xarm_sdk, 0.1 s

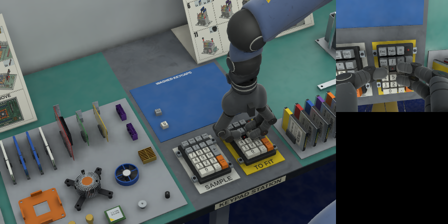R 630 -7 886, 0 -7 -100, 0 -100 7, 18, tips 0 -21 157, 15 20 160, -15 19 160. Camera -237 438 1964, 67 -19 -72, -31 -95 -3
arm.set_servo_cartesian([629.6, -6.9, 886.0, 176.1, -0.1, 0.0])
arm.set_gripper_position(99)
arm.move_thumb(0.0, -20.5, 157.3)
arm.move_index(15.2, 20.0, 159.9)
arm.move_middle(-15.2, 19.3, 159.9)

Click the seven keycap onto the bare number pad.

arm.set_servo_cartesian([628.6, -8.2, 888.8, 176.1, -0.1, 0.0])
arm.set_gripper_position(105)
arm.move_thumb(0.0, -21.7, 159.0)
arm.move_index(15.2, 19.3, 160.0)
arm.move_middle(-15.2, 18.8, 159.4)
